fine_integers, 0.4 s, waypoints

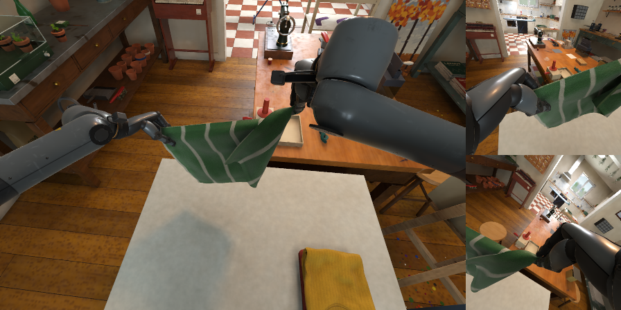R 518 -145 1257, 15 -1 -99, 99 -8 15, 0, tips 14 36 124, 24 51 125, 6 53 125, -13 48 121. L 559 179 1091, -12 -65 -75, -99 16 3, 0, tips 16 -36 125, 24 -51 125, 6 -54 127, -13 -47 121. Base. Head 0 52. Camera 125 0 1567, 62 0 -79, 0 -100 0
51791,-14542,125738,22241,20505,1550,0,1446,3584,12441,2381,5099,12510,560,5277,12483,-1262,4773,12129,55888,17926,109118,16399,-19095,5860,0,1624,-3636,12492,2385,-5145,12524,560,-5426,12672,-1257,-4721,12128,0,0,0,-10,9061

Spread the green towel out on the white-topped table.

51441,-14220,121603,23858,18457,1270,0,1852,5619,11767,2290,3903,12042,560,4693,12246,-1222,4830,12123,55781,20992,110722,17493,-19974,4859,0,1844,-5745,11794,2291,-4018,12127,560,-4486,12235,-1211,-4719,12128,0,0,-9,11,9059
